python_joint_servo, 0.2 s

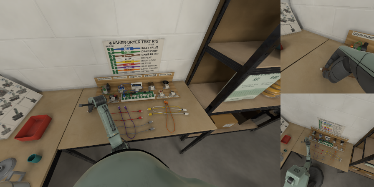R joints -14 22 104 16 -83 23, 663 250 856, -4 47 -88, 100 8 -1, 0, tips 20 43 147, 22 70 149, 9 54 75, -13 52 67. Torso joints 535. Base. Head -17 46. Camera 107 -24 1516, 67 -20 -72, -29 -96 0
arm.servo_j([-0.243, 0.376, 1.809, 0.277, -1.445, 0.408])
arm.gripper.move(0.000)
arm.move_thumb(0.020, 0.043, 0.147)
arm.move_index(0.022, 0.070, 0.149)
arm.move_middle(0.009, 0.054, 0.075)
arm.move_ring(-0.013, 0.052, 0.067)
torso.move(0.535)
base.move(0.000, 0.000, 0.000)
head.move(-0.296, 0.800)

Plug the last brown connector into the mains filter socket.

arm.servo_j([-0.338, 0.381, 1.810, 0.014, -1.407, 0.714])
arm.move_thumb(0.020, 0.048, 0.146)
arm.move_index(0.023, 0.064, 0.147)
